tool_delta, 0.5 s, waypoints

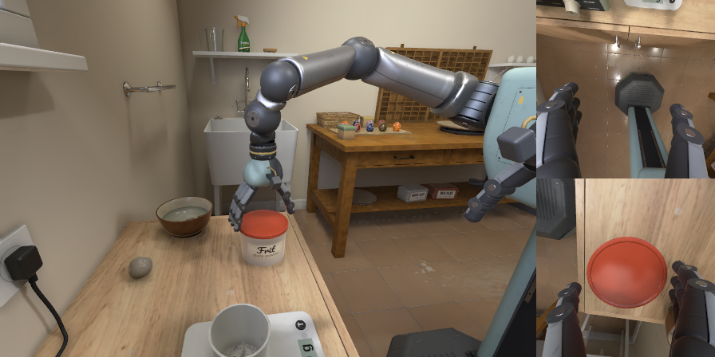R -9 303 540, 1 100 1, -92 1 -39, 126, tips 0 -75 145, 23 73 146, 0 73 146, -23 74 147. L 295 164 229, 0 100 0, -14 0 99, 126, tips 0 76 145, 23 -74 147, 0 -74 147, -23 -74 147. Camera 413, 0 36 93, 100 -1 0

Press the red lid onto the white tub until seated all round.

R501498494500500500500t500500500i500500500m500500500r500500500 L500500500500500500500
